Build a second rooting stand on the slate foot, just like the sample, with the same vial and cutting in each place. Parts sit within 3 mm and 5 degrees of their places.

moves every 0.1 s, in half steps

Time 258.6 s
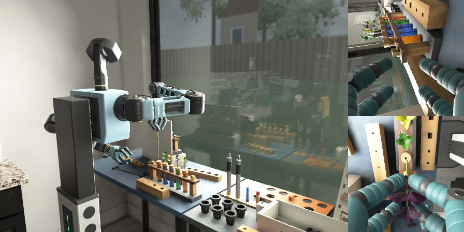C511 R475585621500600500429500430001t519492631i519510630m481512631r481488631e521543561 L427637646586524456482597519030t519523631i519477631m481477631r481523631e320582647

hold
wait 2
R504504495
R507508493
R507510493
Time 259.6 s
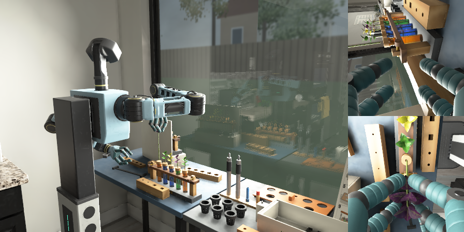C511 R476587620500600500429500429001t519492631i519510630m481512631r481488631e522544560 L427637646586525456482597519030t519523631i519477631m481477631r481523631e320582647

hold
R501500497
R500504500
R498512501
R497520502
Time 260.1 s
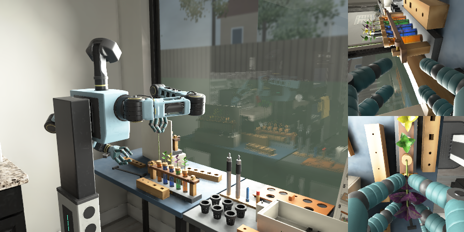C511 R476588621500600500429500429001t519492631i519510630m481512631r481488631e522544560 L427637646586525456482597519030t519523631i519477631m481477631r481523631e320582647

R497522499
R497520499t499506498i501489495m501487495r501513494
hold
hold
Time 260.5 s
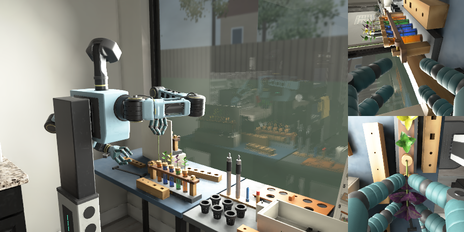C511 R476591621500600500429500429002t519492631i519510630m481512631r481488631e522546561 L427637646586525456482597519030t519523631i519477631m481477631r481523631e320582647

hold
R500500496
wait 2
R494530499498500497500
R491562501496500493500
